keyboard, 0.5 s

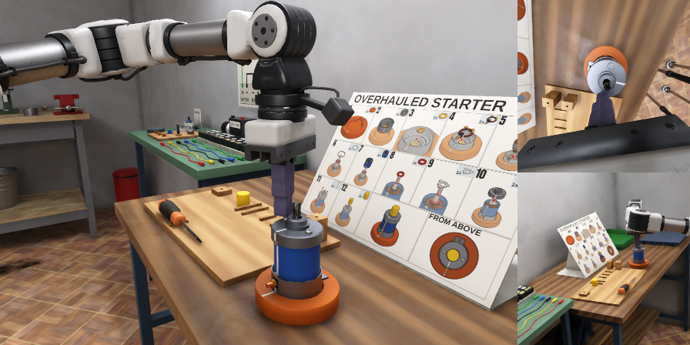R 31 169 464, 1 100 0, -54 0 -84, 0. Camera 298, 0 25 97, 100 2 0

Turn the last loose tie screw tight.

> f20
